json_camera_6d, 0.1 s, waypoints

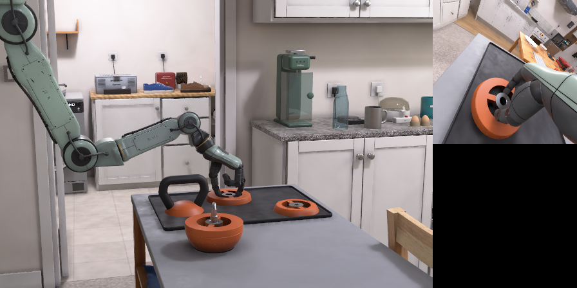R 39 156 1888, 2 98 19, 100 -2 -2, 26, tips 20 25 149, 20 87 150, 8 53 90, -13 48 80. Camera 529, 0 -98 -18
{"arm": {"position": [0.039, 0.156, 1.888], "rotation": [0.015, -0.188, 0.982, 1.000, -0.018, -0.019], "gripper": 0.026, "thumb": [0.020, 0.025, 0.149], "index": [0.020, 0.087, 0.150], "middle": [0.008, 0.053, 0.090], "ring": [-0.013, 0.048, 0.080]}}

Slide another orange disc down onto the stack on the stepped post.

{"arm": {"position": [0.039, 0.162, 1.889], "rotation": [0.015, -0.189, 0.982, 1.000, -0.020, -0.019], "gripper": 0.026, "thumb": [0.020, 0.026, 0.149], "index": [0.020, 0.086, 0.150], "middle": [0.007, 0.053, 0.090], "ring": [-0.013, 0.048, 0.080]}}
